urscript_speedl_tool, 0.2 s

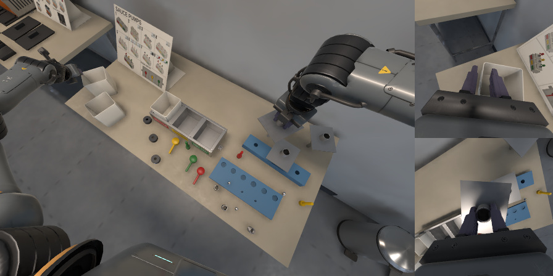R 256 479 250, 13 99 11, 66 0 -76, 31. L -656 616 589, -29 71 65, 91 0 41, 30. Base. Head 19 69. Camera 784, 0 93 36, 100 0 0

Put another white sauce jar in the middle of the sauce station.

speedl(in_tool([0.000, 0.000, 0.000, 0.00, 0.00, 0.00]), a=5) # right
rq_move(195) # right
speedl(in_tool([-0.046, 0.000, 0.056, -0.06, -0.02, 0.00]), a=5) # left
rq_move(197) # left
set_base([0.000, 0.000, 0.00])
set_head([0.00, 0.00])
